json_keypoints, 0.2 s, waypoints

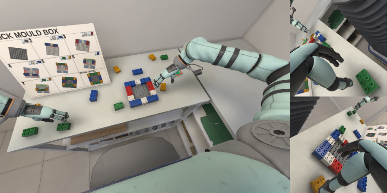R 421 -220 88, 0 0 -100, -4 100 0, 78, tips 13 -6 105, 20 84 105, 5 85 105. L 355 281 83, 1 -1 -100, 10 99 -1, 39, tips 13 -14 105, 20 -65 106, 5 -65 106. Base. Head -15 53. Camera 138 -20 530, 46 -16 -87, -26 -96 4
{"right": {"points": [420.8, -220.3, 208.1, 422.6, -269.3, 88.1, 419.1, -171.0, 88.2], "thumb": [12.6, -6.3, 104.5], "index": [20.4, 84.4, 105.2], "middle": [5.4, 84.8, 104.8]}, "left": {"points": [354.4, 282.2, 203.4, 358.0, 310.6, 83.2, 351.9, 251.9, 83.7], "thumb": [13.1, -13.6, 104.6], "index": [20.3, -64.8, 105.6], "middle": [5.1, -65.4, 105.6]}, "base": [0.0, 0.0, 0.000], "head": [-0.270, 0.919]}

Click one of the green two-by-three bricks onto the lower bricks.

{"right": {"points": [421.1, -220.2, 207.9, 422.8, -269.4, 87.9, 419.4, -170.9, 87.9], "thumb": [12.7, -6.3, 104.5], "index": [20.3, 84.4, 105.2], "middle": [5.4, 85.7, 104.7]}, "left": {"points": [347.9, 298.1, 187.5, 353.2, 340.4, 67.5, 343.9, 255.8, 67.5], "thumb": [13.1, -0.2, 104.5], "index": [20.4, -78.5, 105.7], "middle": [5.1, -78.6, 105.5]}, "base": [0.0, -0.1, 0.000]}
